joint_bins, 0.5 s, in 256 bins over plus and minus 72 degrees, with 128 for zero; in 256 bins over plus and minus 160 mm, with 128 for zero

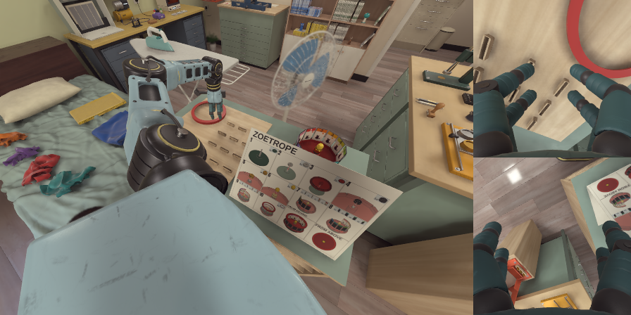R joints 128 54 -106 110 -65 97 144, 418 -215 356, 0 0 -100, 0 100 0, 112, tips 19 -66 131, 19 66 131, -19 66 131, -19 -66 131. L joints 52 90 -71 64 -82 74 30, 344 671 110, -1 0 -100, 53 85 0, 40, tips 18 28 131, 19 -28 131, -19 -28 131, -19 28 131. Torso joints 754. Base. Head 59 54. Camera 91 64 624, 30 50 -81, 85 -52 0

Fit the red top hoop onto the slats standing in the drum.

129 127 128 129 129 128 130 255 128 128 128 128 128 128 128 128 128 128 128 128 128 128 128 126 129 127 126 91 128 128 128 128 128 128 128 128 128 128 128 128 128 120 146 128 128 128
